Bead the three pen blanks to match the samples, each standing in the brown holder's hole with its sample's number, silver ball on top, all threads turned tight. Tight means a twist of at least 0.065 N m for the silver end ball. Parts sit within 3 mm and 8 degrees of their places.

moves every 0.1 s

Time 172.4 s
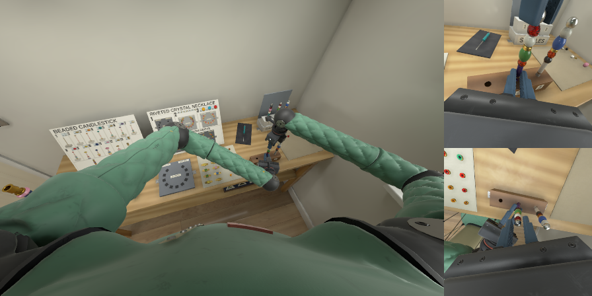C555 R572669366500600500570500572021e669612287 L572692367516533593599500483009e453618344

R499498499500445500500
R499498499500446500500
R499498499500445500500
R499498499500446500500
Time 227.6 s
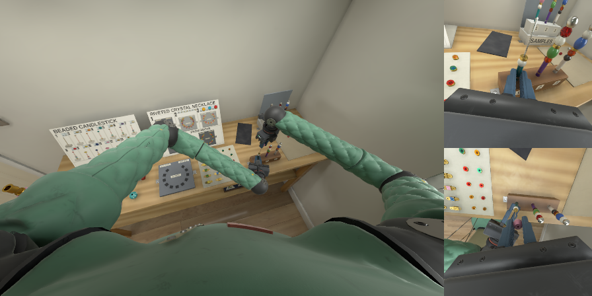C555 R558664363500600500583500556017e660623290 L558692363516533593599500483009e442617345

R492504496
hold
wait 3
R499499499
R500501498
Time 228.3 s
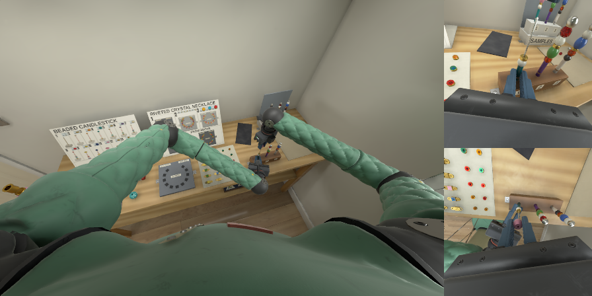C555 R557665363500600500583500556017e659624291 L558692363516533593599500483009e442617345

R501503497
R501504497
R500504498
R499505498
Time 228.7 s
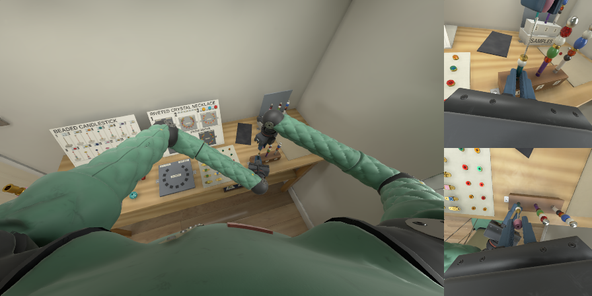C555 R558667363499600500583500556017e660624290 L558692363516533593599500483009e442617345

R499505498
R499504499
R499502499
hold
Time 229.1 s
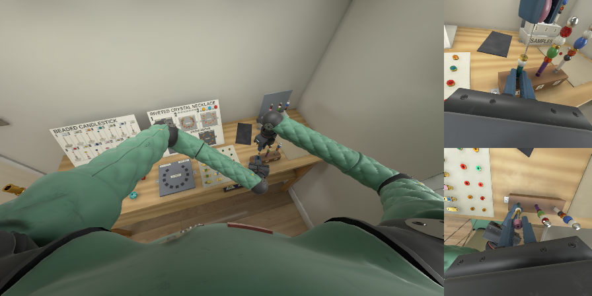C555 R558669362500600500583500556017e659625289 L558692363516533593599500483009e442617345

hold
hold
R500508499
R499517499
R499522499
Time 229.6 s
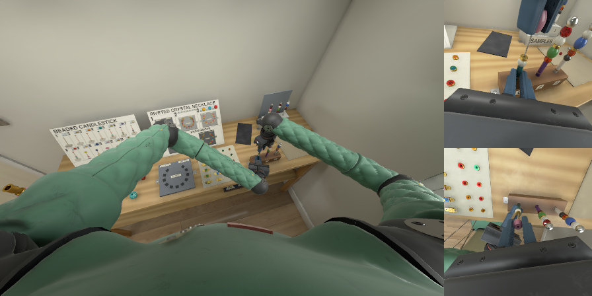C555 R558672362499600500583501556017e659626288 L558692363516533593599500483009e442617345

R499522499
R499517499
R499511499
R499504499
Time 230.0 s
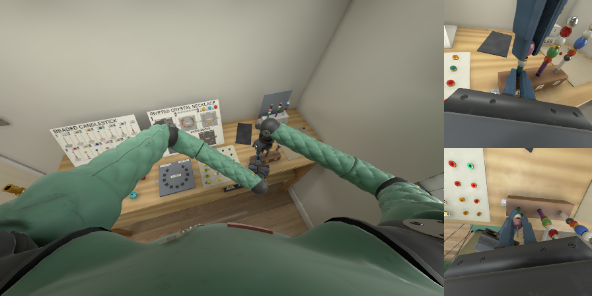C555 R558680362500600500583500556017e658628286 L558692363516533593599500483009e442617345

hold
hold
R499499499500500500511
hold
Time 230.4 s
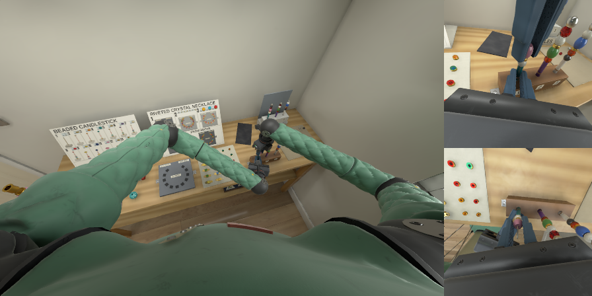C555 R558680363500600500583500556028e658628286 L558692363516533593599500483009e442617345

hold
hold
R499496499
R499486499
R499474499
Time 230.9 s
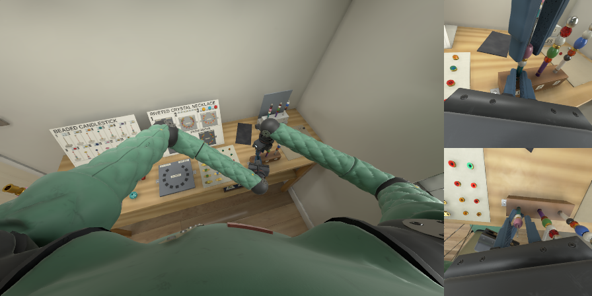C555 R558679362499600500583501556028e658628287 L558692363516533593599500483009e442617345

R502463501
R506459504500500499497
R516464513
R526477521
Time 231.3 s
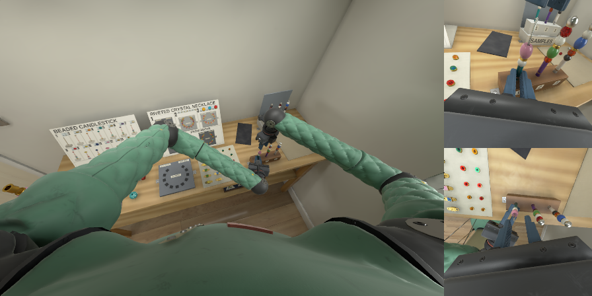C555 R561664365500600500583500556027e661623290 L558692364516533593599500483009e442617345

R536489529
R541498532
R543504534
R542508534
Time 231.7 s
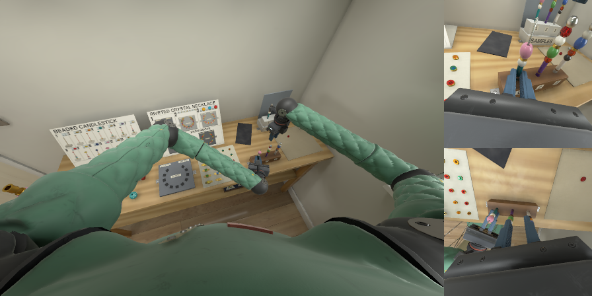C555 R577663378500600500583500556025e666616289 L558692363516533593599500483009e442617345

R541515533
R539521531
R538526530e499499504
R537528529e497501506
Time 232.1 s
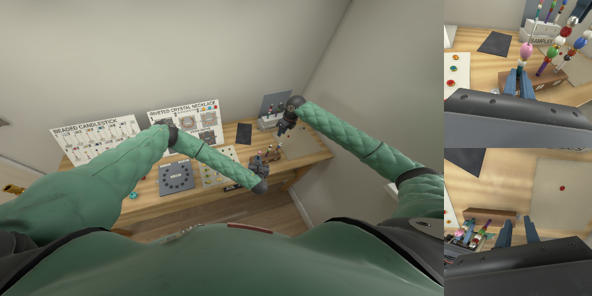C555 R593671391500600499583500556025e667614289 L558692363516533593599500483009e442617345

R537530529
R535530528
R535530528
R536530529
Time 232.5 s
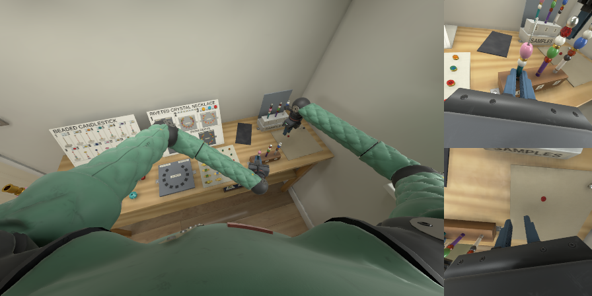C555 R607682402500600499583500556025e665615291 L558692363516533593599500483009e442617345

R533528527
R530525524
R520521516
R511516509
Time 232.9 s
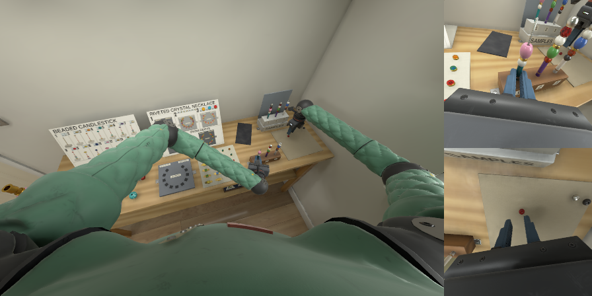C555 R621695413500600499583501556025e661617295 L558692363516533593599500483009e442617345

R503509503
hold
hold
hold
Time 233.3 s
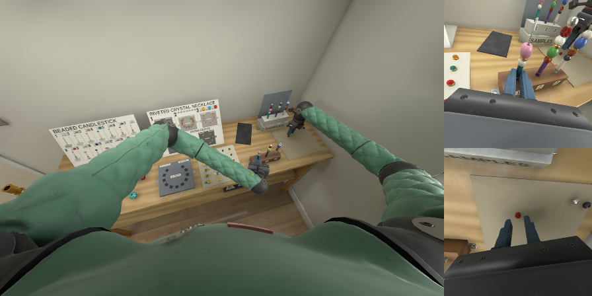C555 R622698414500600500583500556025e660618296 L558692363516533593599500483009e442617345

hold
R499506499
R500513499
R500517498
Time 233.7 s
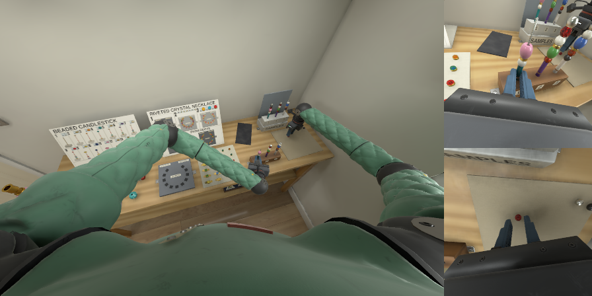C555 R622702415500600500583500556025e659619296 L558692363516533593599500483009e442617345

R500516498
R499512498
R499508499
hold
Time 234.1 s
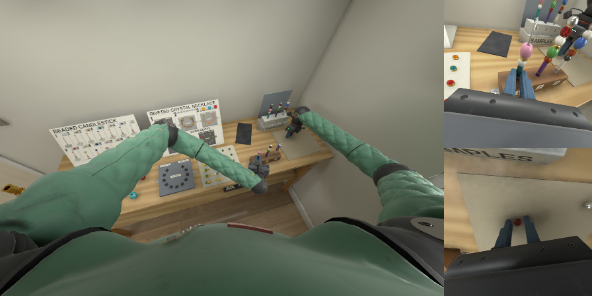C555 R623707414500600500583500556025e658621296 L558692363516533593599500483009e442617345

hold
hold
R499498499500500500485
hold
hold
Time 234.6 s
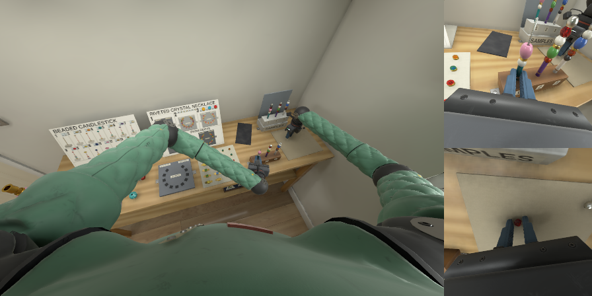C555 R622707414500600500583500556015e657621296 L558692363516533593599500483009e442617345

hold
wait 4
R499486499
R497474497
R490465492
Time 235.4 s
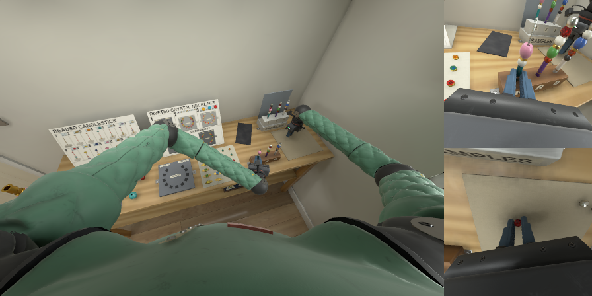C555 R622702414500600500583500556014e659620295 L558692363516533593599500483009e442617345

R480465484
R471466476e508492495
R464469471
R461472469
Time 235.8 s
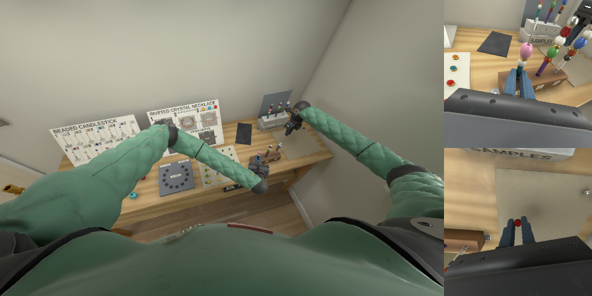C555 R612690406500600500583499556014e664616291 L558692363516533593599500483009e442617345

R459472468
R459472468
R460473468
R460473468
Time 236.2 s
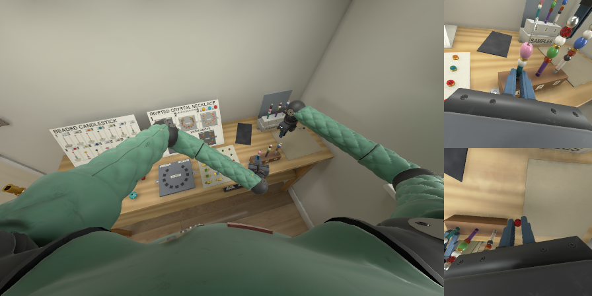C555 R598680395500600500583499556014e666615289 L558692363516533593599500483009e442617345

R459472468
R459472468
R458472467
R457476466
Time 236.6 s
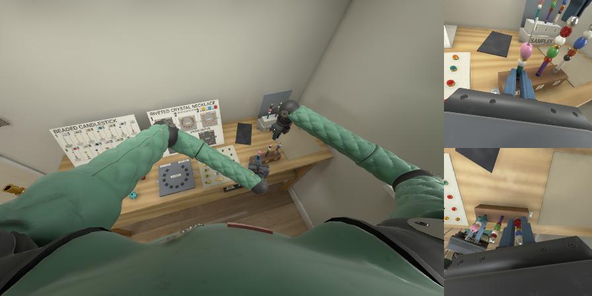C555 R580668380500600500583499556014e666616288 L558692363516533593599500483009e442617345

R456482466
R458491467
R460497468
R469500475
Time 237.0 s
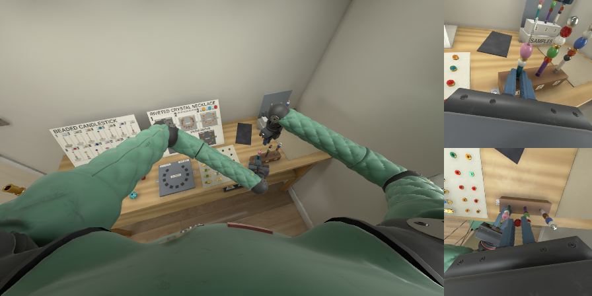C555 R563664367500600500583500556014e661622290 L558692363516533593599500483009e442617345

R479500482
R489500491
hold
hold
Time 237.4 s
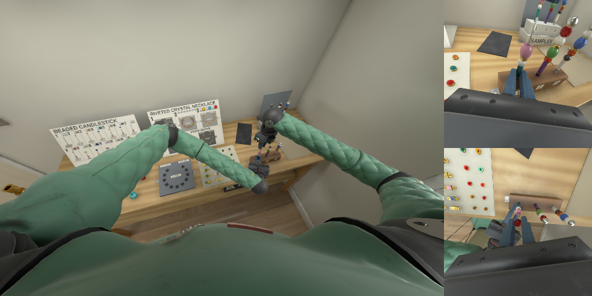C555 R558665363500600500583500556014e659624291 L558692363516533593599500483009e442617345

hold
hold
R500500499
R500502498
R501503497
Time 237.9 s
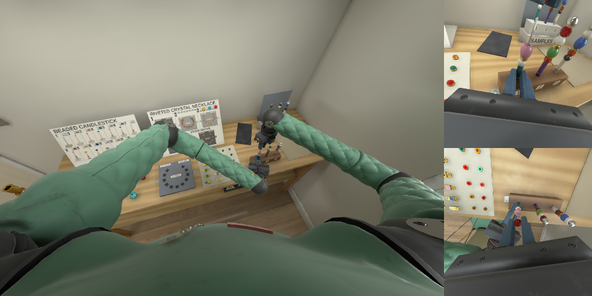C555 R558665363500600500583500556014e659624290 L558692363516533593599500483009e442617345

R500504497
R500504498
R499505499
R499505499
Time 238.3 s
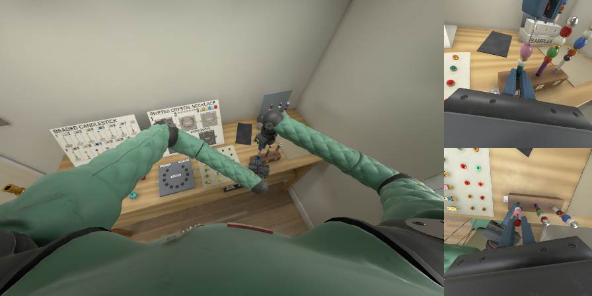C555 R558668362500600500583500556014e659625289 L558692363516533593599500483009e442617345

R499504498
R499503499
hold
hold
hold
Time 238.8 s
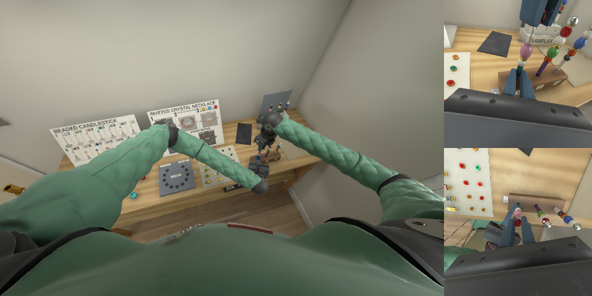C555 R558669362500600500583500556014e659625289 L558692363516533593599500483009e442617345

R499507499
R499515499
R499517499
R499511499
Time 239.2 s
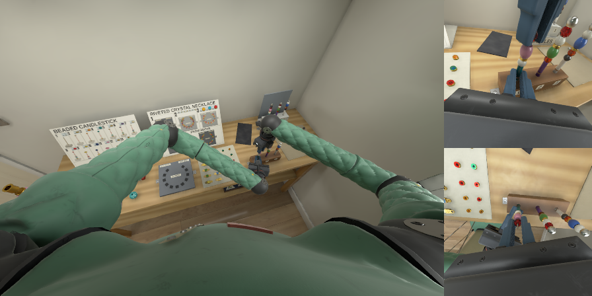C555 R558675362500600500583500556014e659627288 L558692363516533593599500483009e442617345

R499504499
hold
R499499499
hold
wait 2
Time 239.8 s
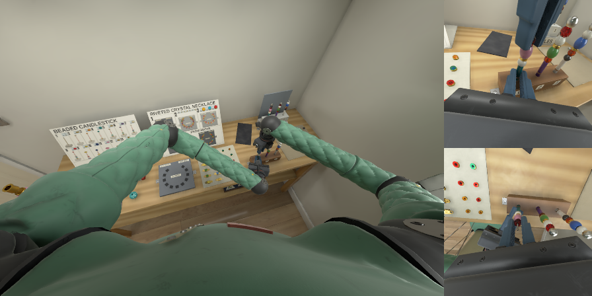C555 R558676362500600500583500556014e659627287 L558692364516533593599500483009e442617345

hold
R499500499
hold
hold
R499498499
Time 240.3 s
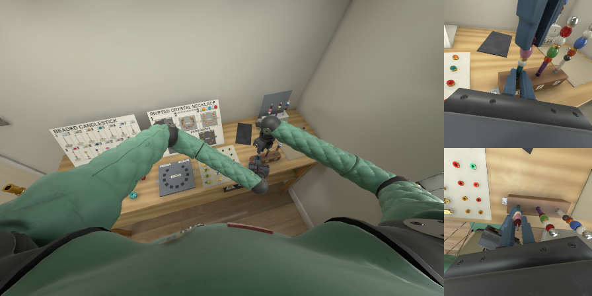C555 R558676362500600500583500556014e659627287 L558692364516533593599500483009e442617345

hold
hold
R499499499
R499499499500500500511
hold
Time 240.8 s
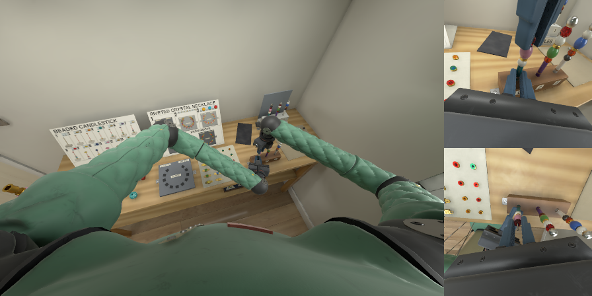C555 R558676362500600500583500556014e659627287 L558692363516533593599500483009e442617345

hold
hold
R499494499
R499483499
